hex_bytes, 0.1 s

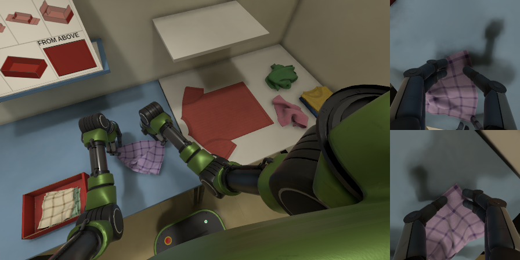R -174 819 418, 22 97 -14, 82 -26 -51, 27, tips 0 -23 145, 12 22 147, -12 22 146. L -366 811 368, -1 97 -26, 5 26 96, 28, tips 0 23 146, 12 -22 147, -12 -22 147. Base. Camera 842, 0 86 50, 100 0 0

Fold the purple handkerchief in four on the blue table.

800800800800800800C5D8008008008008008008008008007FC7FF80B800800800C72800800800800800800800800800800800800
